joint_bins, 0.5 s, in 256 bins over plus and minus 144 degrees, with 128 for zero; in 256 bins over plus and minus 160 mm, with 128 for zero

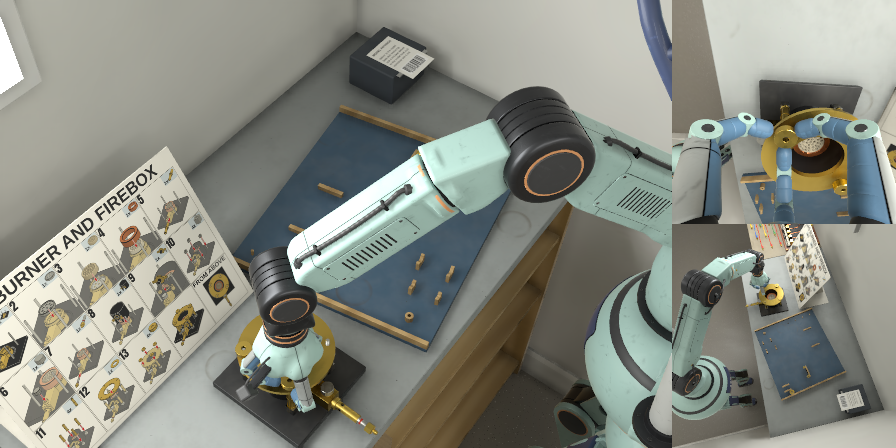R joints -50 44 77 -5 55 80, 378 466 100, 0 0 -100, 90 -44 0, 27, tips 0 -22 132, 19 11 132, -18 10 132. Torso joints 308. Base. Camera -48 901 1229, 39 -49 -78, -79 -61 0

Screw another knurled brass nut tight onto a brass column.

128 128 128 128 128 71 48 128 128 128 128 128 128 127 128 129 128 128 128 128
